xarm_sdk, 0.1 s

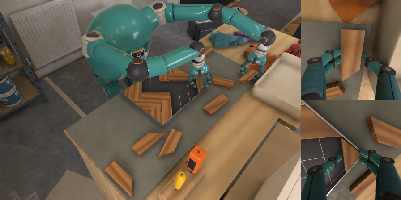R 525 103 44, 18 18 -97, 68 69 26, 42, tips 0 -30 145, 12 30 147, -12 29 147. L 668 376 36, 0 0 -100, 100 0 0, 45, tips 0 33 146, 12 -29 147, -12 -29 147. Base. Camera 898 -661 841, -46 47 -76, 71 71 1
right.set_servo_cartesian([524.9, 102.6, 44.4, 165.1, -0.1, 135.3])
right.set_gripper_position(286)
right.move_thumb(0.0, -30.0, 145.5)
right.move_index(11.5, 29.9, 146.6)
right.move_middle(-11.5, 29.0, 146.5)
left.set_servo_cartesian([667.8, 375.8, 36.1, 180.0, -0.1, 90.3])
left.set_gripper_position(302)
left.move_thumb(0.0, 32.6, 145.6)
left.move_index(11.5, -29.4, 146.6)
left.move_middle(-11.5, -29.2, 146.9)
base.move(0.0, 0.0, 0.0)

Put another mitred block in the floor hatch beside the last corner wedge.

right.set_servo_cartesian([525.6, 103.3, 44.4, 165.1, -0.1, 135.3])
right.set_gripper_position(293)
right.move_thumb(0.0, -30.2, 145.4)
right.move_index(11.5, 29.7, 146.5)
right.move_middle(-11.5, 29.2, 146.4)
left.set_servo_cartesian([667.6, 375.8, 36.3, 180.0, -0.1, 90.3])
left.set_gripper_position(196)
left.move_thumb(0.0, 17.7, 141.7)
left.move_index(11.5, -18.4, 143.6)
left.move_middle(-11.5, -18.2, 143.9)
base.move(-0.1, -0.1, 0.0)
